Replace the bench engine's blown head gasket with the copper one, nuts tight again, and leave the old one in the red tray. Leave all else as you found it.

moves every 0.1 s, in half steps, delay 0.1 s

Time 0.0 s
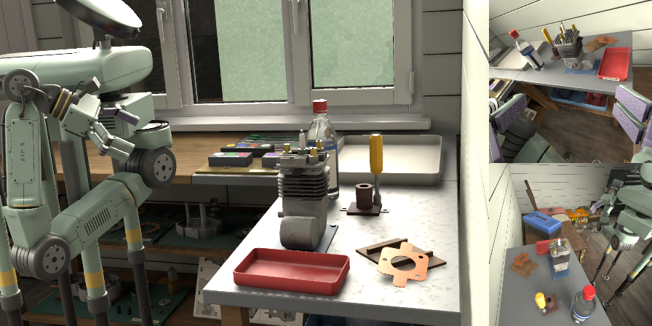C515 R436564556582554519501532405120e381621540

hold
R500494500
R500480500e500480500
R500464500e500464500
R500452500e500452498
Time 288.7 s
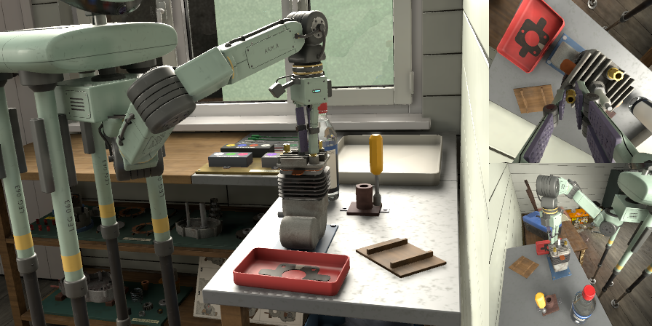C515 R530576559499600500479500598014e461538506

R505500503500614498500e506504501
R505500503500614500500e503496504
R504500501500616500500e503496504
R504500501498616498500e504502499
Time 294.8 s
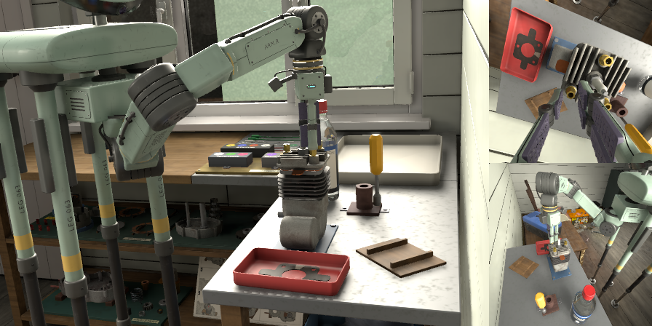C515 R531572559500600500498500600023e461536507

R500440500
R500472502
hold
hold
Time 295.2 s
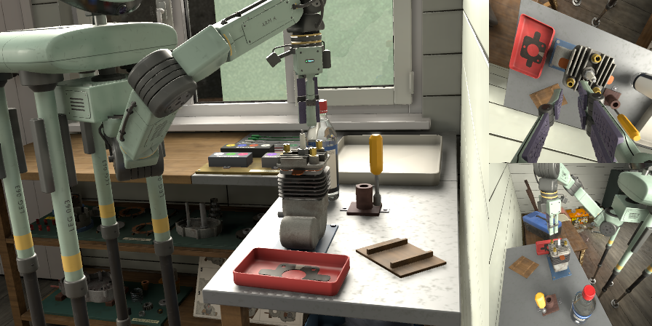C515 R531560559500600500498500600023e461531511

R494500501500500498540
R469490507495500483540
R439478513491500465540
R422470518489500455540
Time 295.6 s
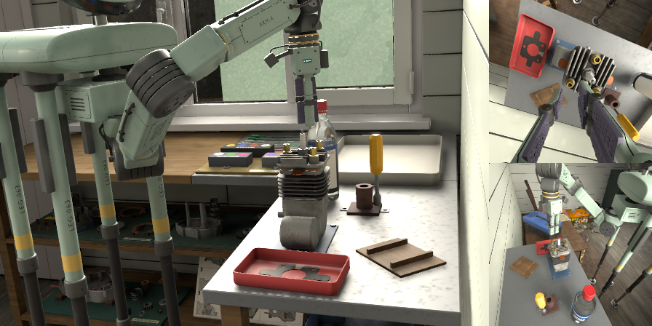C515 R529560559504600499498501600023e458531510

R420470519491500453540
R436476516492500463540
R453482511494500475540
R477490506496500486540
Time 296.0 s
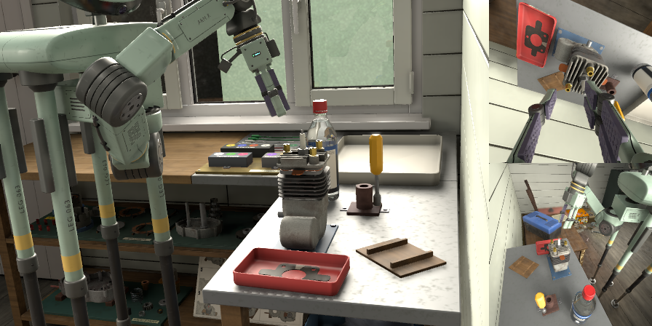C515 R513554563535593492500509600047e439533504

R492498501499500496540
R500502500500500500540e494498501
R500500500500500502540e496496503
R500498500500500502537e500498500
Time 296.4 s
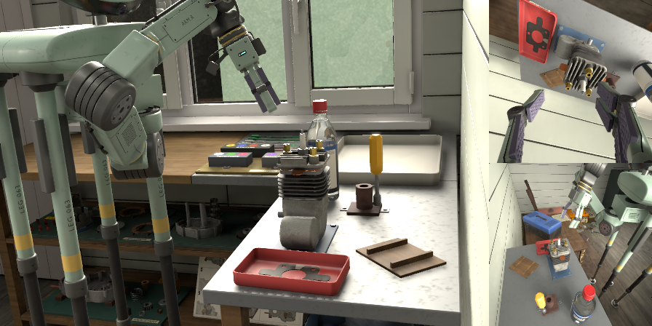C515 R510553563541590490501511599083e435534503

hold
hold
hold
hold
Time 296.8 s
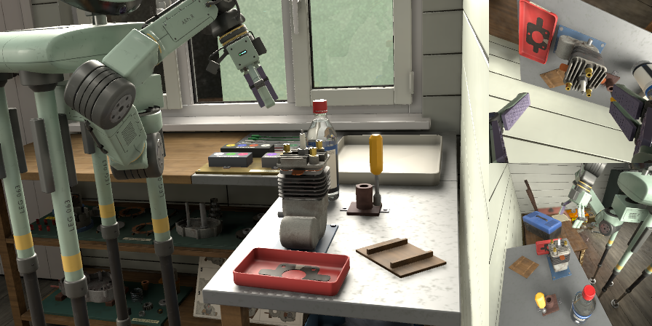C515 R510553563541591490501511599120e435533503

hold
hold
hold
hold
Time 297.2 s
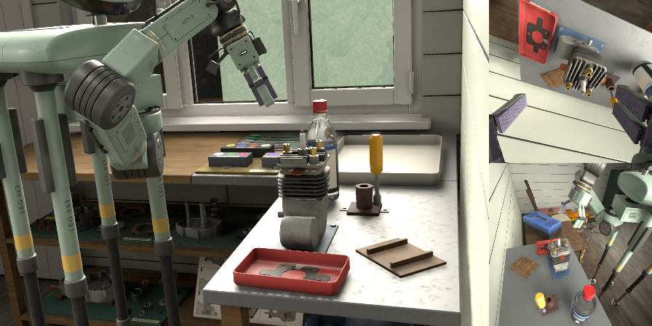C515 R510553563541591490501511599120e435533503

hold
hold
hold
hold
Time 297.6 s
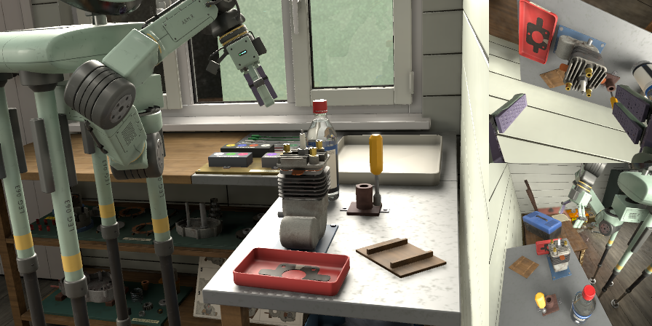C515 R510553563541591490501511599120e435533503

done
